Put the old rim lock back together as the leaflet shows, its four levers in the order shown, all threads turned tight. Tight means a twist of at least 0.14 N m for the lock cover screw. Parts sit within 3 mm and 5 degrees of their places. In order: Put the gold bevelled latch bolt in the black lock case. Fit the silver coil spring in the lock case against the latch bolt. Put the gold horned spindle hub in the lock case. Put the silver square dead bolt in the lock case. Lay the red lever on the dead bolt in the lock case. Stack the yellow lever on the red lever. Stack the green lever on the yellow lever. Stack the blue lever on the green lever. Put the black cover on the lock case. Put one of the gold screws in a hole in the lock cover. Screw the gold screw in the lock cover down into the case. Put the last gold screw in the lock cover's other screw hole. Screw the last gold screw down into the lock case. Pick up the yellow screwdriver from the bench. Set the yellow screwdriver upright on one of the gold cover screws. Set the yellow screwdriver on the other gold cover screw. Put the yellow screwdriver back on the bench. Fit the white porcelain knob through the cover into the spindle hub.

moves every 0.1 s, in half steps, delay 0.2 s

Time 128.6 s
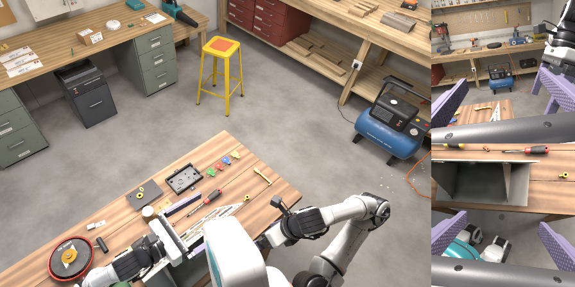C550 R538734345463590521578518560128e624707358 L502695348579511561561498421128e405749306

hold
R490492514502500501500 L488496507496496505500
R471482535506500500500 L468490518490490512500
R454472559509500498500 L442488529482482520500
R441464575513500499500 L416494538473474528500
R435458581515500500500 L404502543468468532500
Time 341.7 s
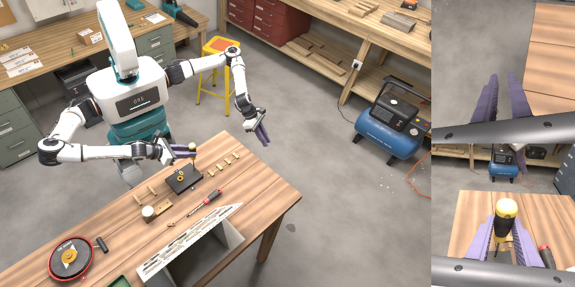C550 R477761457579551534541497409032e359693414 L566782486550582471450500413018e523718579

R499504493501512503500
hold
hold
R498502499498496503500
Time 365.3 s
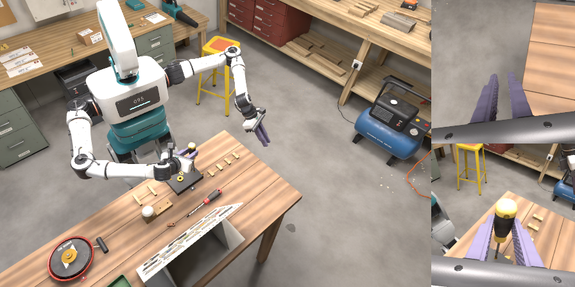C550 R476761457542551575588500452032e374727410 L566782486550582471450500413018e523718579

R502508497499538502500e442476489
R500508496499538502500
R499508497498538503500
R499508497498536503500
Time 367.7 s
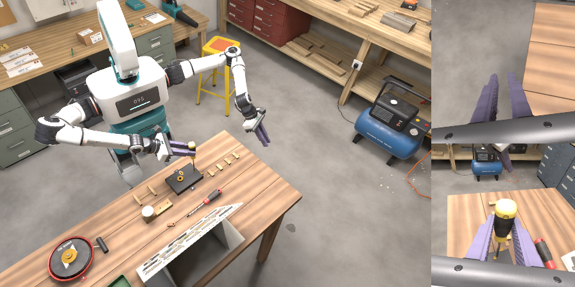C550 R476758456580552530535500406031e359686418 L566783486550582471450500413018e523718579

R500434500
R500438500
R500462500
hold
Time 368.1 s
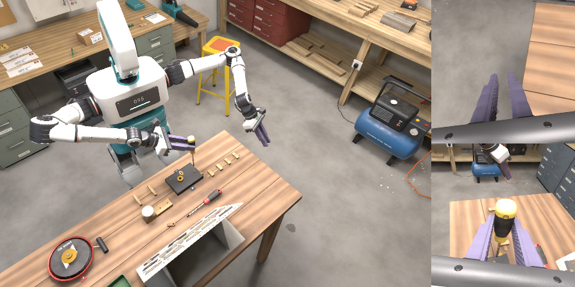C550 R476746456580552529535499406031e354685418 L566782486550582471450500413018e523718579

R502498501
hold
R500500500
R501502498
R505504496500498500500
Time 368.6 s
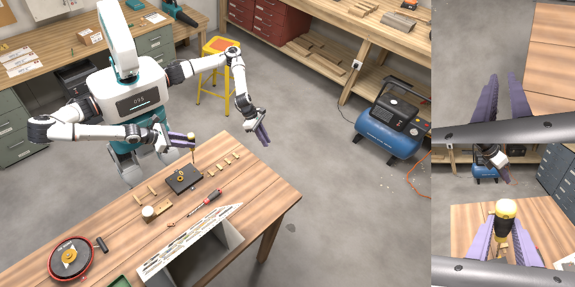C550 R477744456580552530535499406031e353685418 L566783486550582471450500413018e523718579

R509506491
R512508486500496500500
R516510484500494500500e510544478
R518514480501490498500e513550477
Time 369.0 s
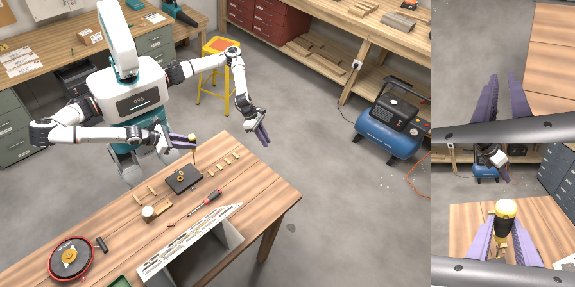C550 R478745455579552531537500407031e354690416 L566783486550582471450500413018e523718579

R521516479501486498500
R524516481500482500500
R523518483500476500500e532566483
R518518492500468500500e540560490
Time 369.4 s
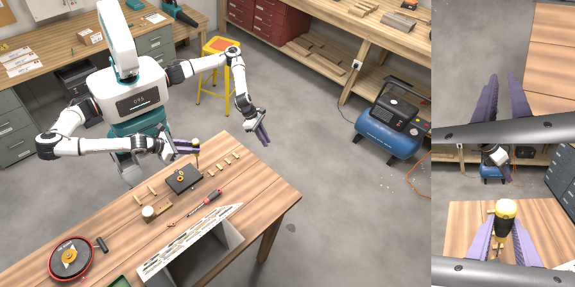C550 R484749450575552541548500412031e358703410 L566783486550582471450500413018e523718579

R512512502500462500500e550556496
R505508512498458499500e554546502
R497502519498454499500e559532510
R489496524500454500500e563524514
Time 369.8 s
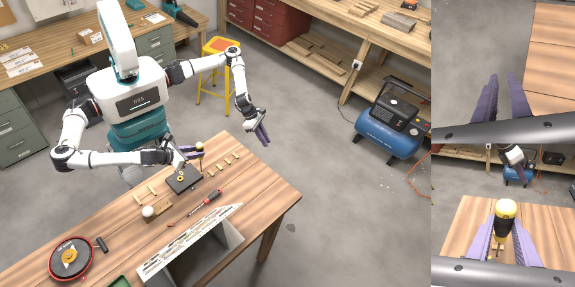C550 R486751450562552559569500428031e369715409 L566782486550582471450500413018e523718579

R484492525500454500500e565512520
R479492525500456500500
R477488521500460500500
R477486517500464500500
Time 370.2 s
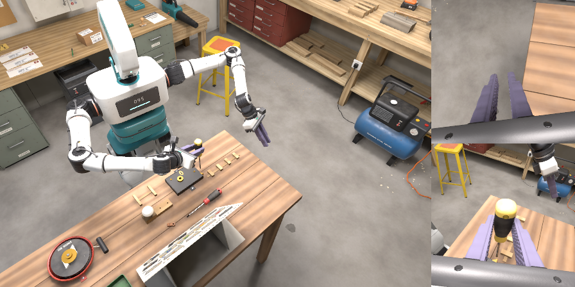C550 R482750456535552578591500459031e382718413 L566783486550582471450500413018e523718579

R476488514500468500500
R478490511500474500500
R483492506500480500500
R488492505500486500500
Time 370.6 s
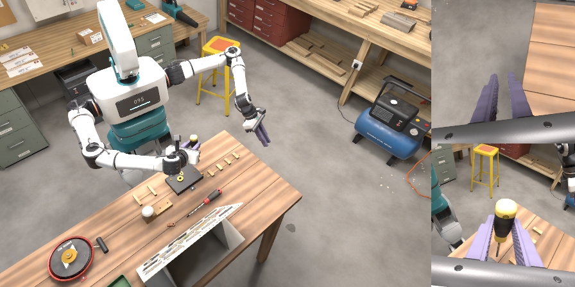C550 R477747458519552584598500478031e391718418 L566783486550582471450500413018e523718579

R494496503500492500500
R497498501
hold
hold
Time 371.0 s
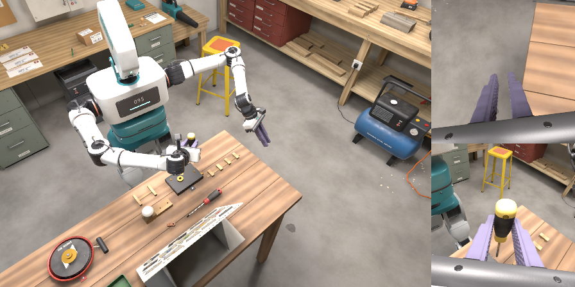C550 R476746459513552585599500485031e394718420 L566783486550582471450500413018e523718579

R501508498
R501518498499498502500
R500534500
R500542500
R500528500
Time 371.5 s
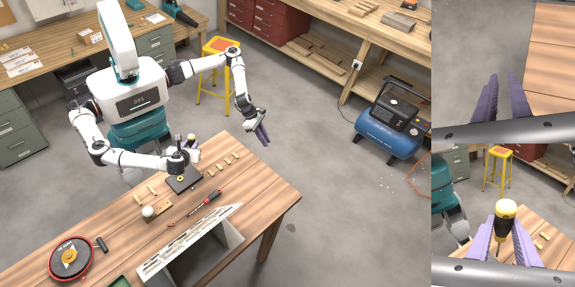C550 R476749459512552585599500486031e395720421 L566783486550582471450500413018e523718579

hold
hold
hold
R498512495
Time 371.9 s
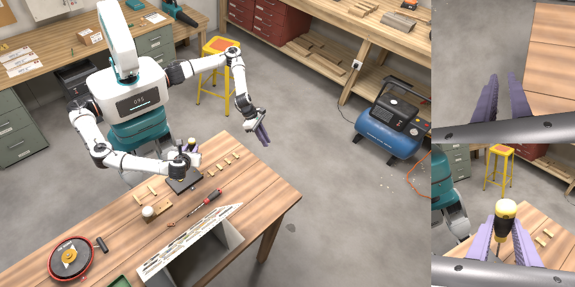C550 R476754459512552585599501486031e395722420 L566783486550582471450500413018e523718579

R497526489
R497528489502500501500
R498524495
R500522500
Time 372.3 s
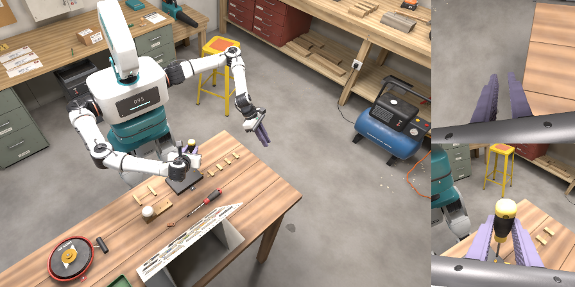C550 R475757457512552585599501486031e395724420 L566783486550582471450500413018e523718579

R500518500
R500510500
hold
hold
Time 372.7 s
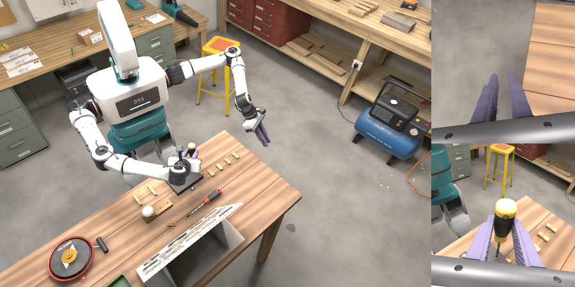C550 R475761457512551585599500486031e395726420 L566782486550582471450500413018e523718579

R502510501499516502500
R503510499499532502500
R500510496498538499500
R500510496499538502500e422494464
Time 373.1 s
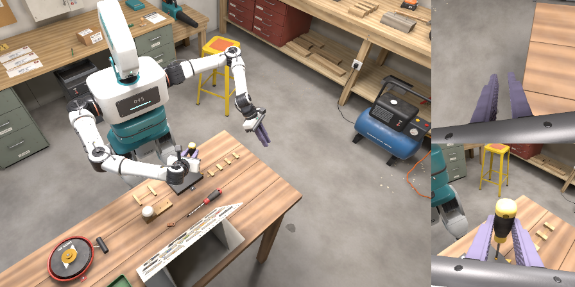C550 R476761457521551583597501475031e388726416 L566783486550582471450500413018e523718579

R500510496498536503500e428488474
R499510497496536503500e434484479
R499510497498538503500e438480484
R500510496498538503500
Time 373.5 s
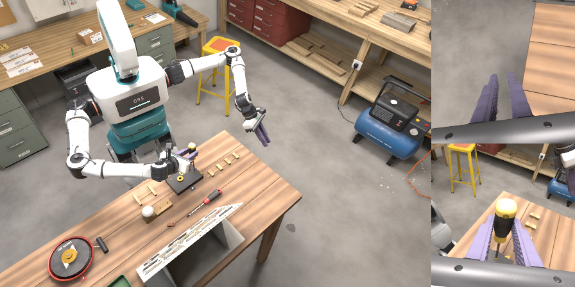C550 R476761457544551574586500449031e371724409 L566783486550582471450500413018e523718579

R500510496498536503500
R500510496498536503500
R500510496498536503500
R499510497498536503500
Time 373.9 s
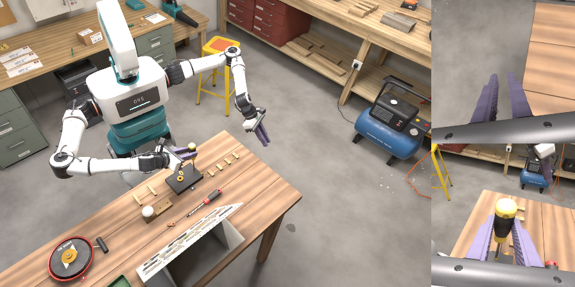C550 R476761457565550557566500425031e360719407 L566782486550582471450500413018e523718579

R499510497498538503500
R498508499498536503500
R499508502500536504500
R498504499500534504500
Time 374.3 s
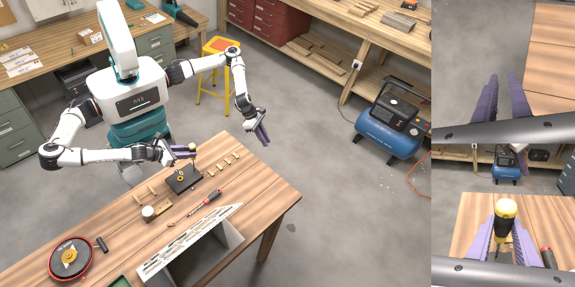C550 R477761457577550540546500411031e356704410 L566782486550582471450500413018e523718579

R497504496500522504500
R497504496
hold
hold
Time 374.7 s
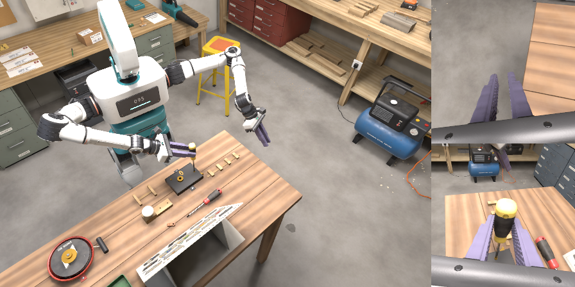C550 R477761457582551528532501405031e362684420 L566783486550582471450500413018e523718579

R499502502501496503500
R498500499498492503500
R497492498
R497484496
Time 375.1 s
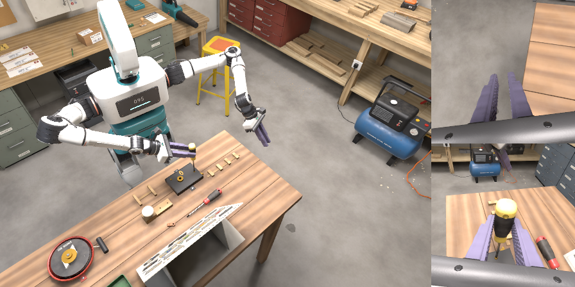C550 R476761457580552531535501406031e361688417 L567783486550582471450500413018e523718579

R500484500
R502492501
hold
hold
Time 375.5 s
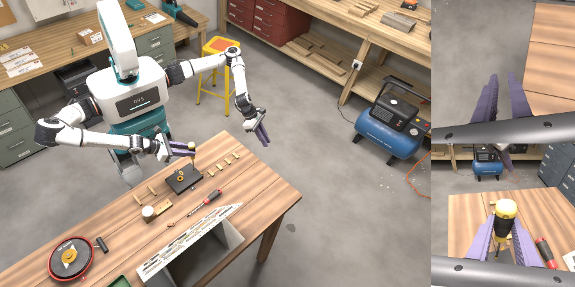C550 R476759456580552530535501406031e359687417 L566783486550582471450500413018e523718579

R500470500
R500440500
R500422500
R500418500501498498500
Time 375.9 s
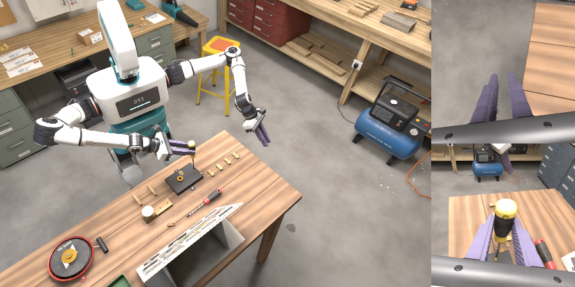C550 R476753456580552530535501406031e356686418 L566783486550582471450500413018e523718579

R500418500
R500418500
R500418500
R502418501
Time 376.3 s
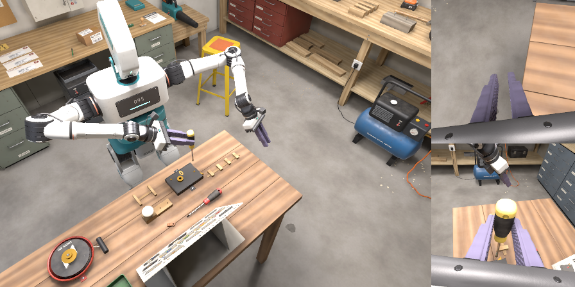C550 R476735456580552531536501407031e351683419 L566783485550582471450500413018e523718579

R502424501
R500434500
R500460500
R500486500
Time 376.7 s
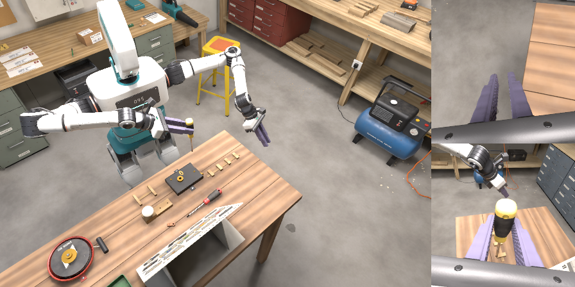C550 R476718456580552531536501407031e348680422 L566783486550582471450500413018e523718579

hold
hold
R501502498
R501506494499500502500
R502512485499500506500
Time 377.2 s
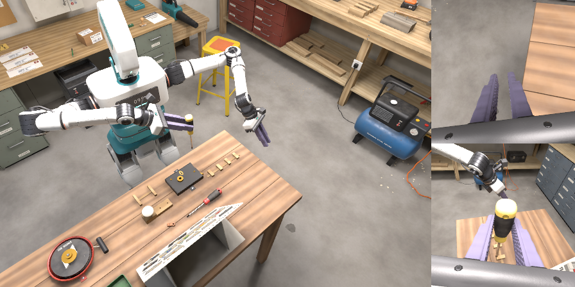C550 R476717456580552531536501407031e348680422 L566783486550582471450500413018e523718579

R503522474498498508500
R504532463496496511500
R504542452493494517500e527528481
R502550442491494520500e532534479
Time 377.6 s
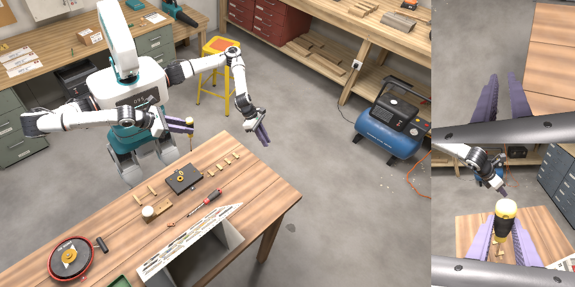C550 R477720452577556531537501407031e351683420 L566782486550582471450500413018e523718579

R500556434490494522500e536534481
R496562429488492525500e540532486
R490566423485492526500e547530489
R487568420484490530500e550528496
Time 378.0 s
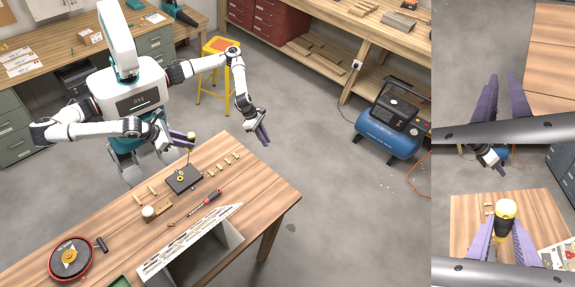C550 R477732439565569531542501409031e359690416 L566782486550582471450500413018e523718579

R480568416483490531500e557524500
R474570415481490535500e560524503
R467570411478488536500e563526505
R461574405474486538500e565528511
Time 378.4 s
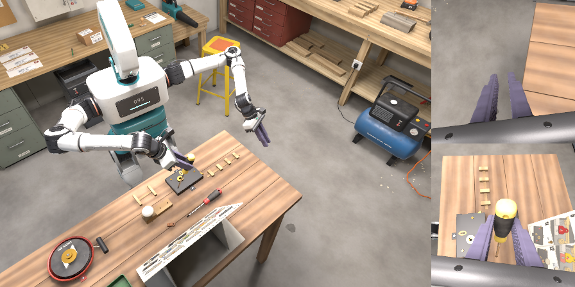C550 R474747421545585526549501413031e371696415 L566783486550582471450500413018e523718579

R449580398470486543500e566532514
R432586387465486547500e562542512
R418584384465486547500e546546507
R411578393467490543500e523546499
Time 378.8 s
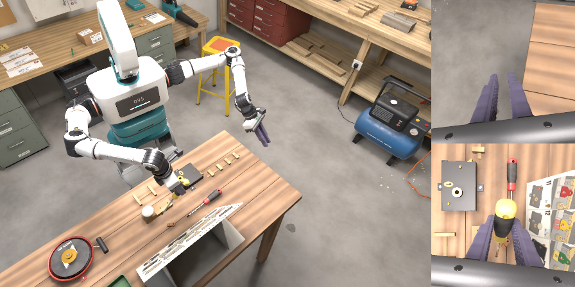C550 R464764400515598511558501418031e384704418 L566783486550582471450500413018e523718579

R410568407468492537500e501544489
R412558419471496532500e486540483
R413548434476498528500e477534480
R419540448480500523500e468536480
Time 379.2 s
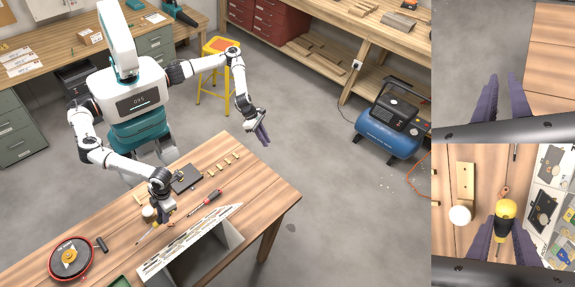C550 R445780378484598488563501423031e386714416 L566783486550582471450500413018e523718579

R427532459482504520500e469532483
R439524471487504516500e471526486 L500500500
R452516480491504511500e476522489
R467510489493502508500
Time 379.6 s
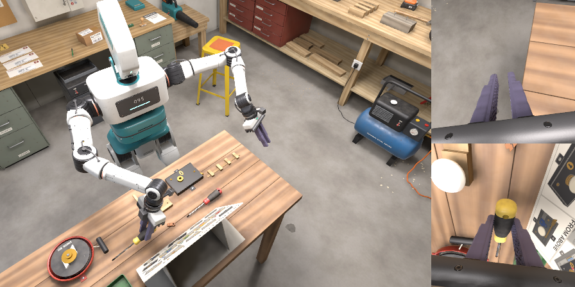C550 R428788367468591475562500422031e379721412 L566783486550582471450500413018e523718579

R482506495
hold
hold
hold
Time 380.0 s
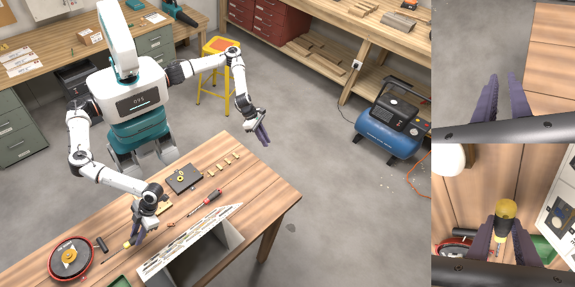C550 R422791365464589472561500421031e376723411 L566783486550582471450500413018e523718579

R502514501
R502528501500502500500
R502534501
R500532500
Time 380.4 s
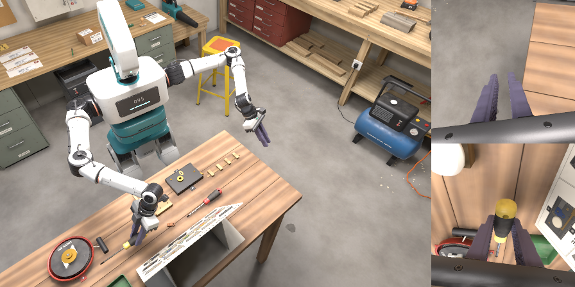C550 R422794365463589472561500421031e377724411 L566783486550582471450500413018e523718579

R500520500
hold
hold
R500508500
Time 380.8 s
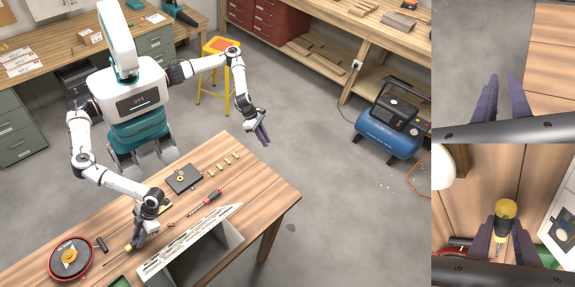C550 R422798365463589472561500420031e378726411 L566783485550582471450500413018e523718579

R500518500
R499524502501498503500
R499520502
R500512500
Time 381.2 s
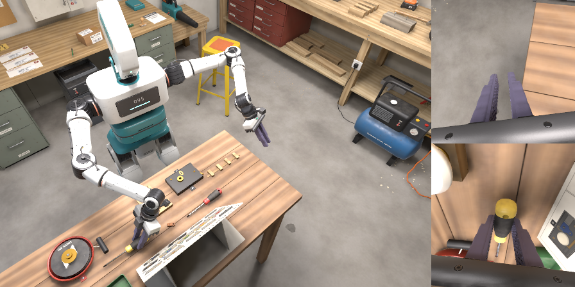C550 R422801365463589472561501421031e378728411 L566783485550582471450500413018e523718579

hold
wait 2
R500500500500500500519
hold
hold
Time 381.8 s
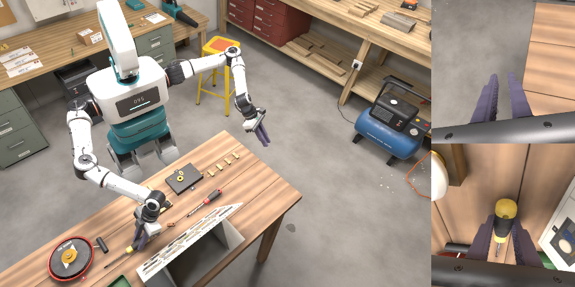C550 R422803365463589472561501421031e378729412 L566783486550582471450500413018e523718579

hold
hold
hold
hold
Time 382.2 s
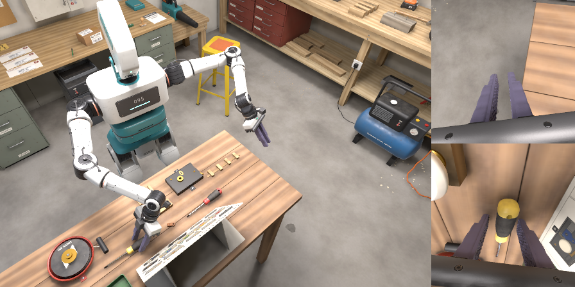C550 R422803365463589472561501421050e378729412 L566783486550582471450500413018e523718579

hold
R500470504501502498500
R503442511505504491500
R508426532515512476500
R509428553525522463526
R514438565531526453500
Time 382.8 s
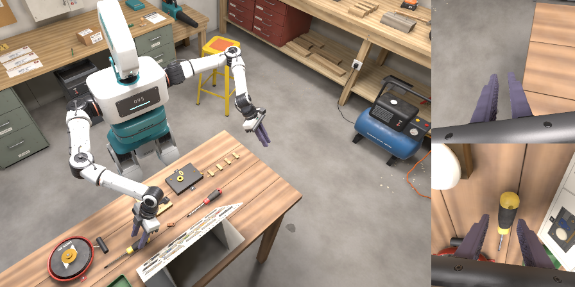C550 R423793368469593478558500418050e373724410 L567783486550582471450500413018e523718579

R519452570531528448500
R521460569528528445500
R522466567527528444500
R521472564523528442500
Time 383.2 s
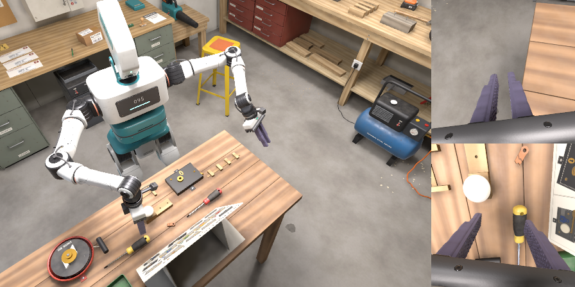C550 R427780384510599503538499408076e353722407 L566783486550582471450500413018e523718579

R521480562520528443500
R516504550515522453500
R511526534509516468500
R506524517505508482500
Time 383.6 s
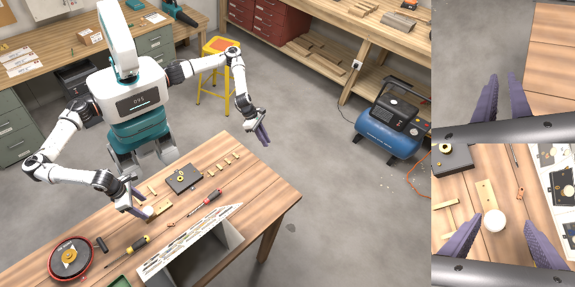C550 R430777395543590509522499402076e330729410 L566782486550582471450500413018e523718579

hold
R502502501
hold
hold
